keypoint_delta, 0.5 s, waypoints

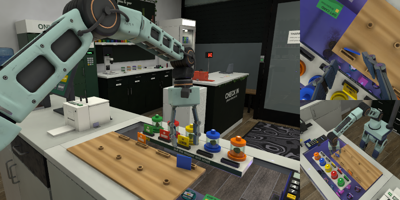R 119 313 654, 4 98 -18, -98 0 -17, 65. Base. Camera 420, 0 25 97, 100 1 0

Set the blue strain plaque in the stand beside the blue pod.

R508510473469501456483502560
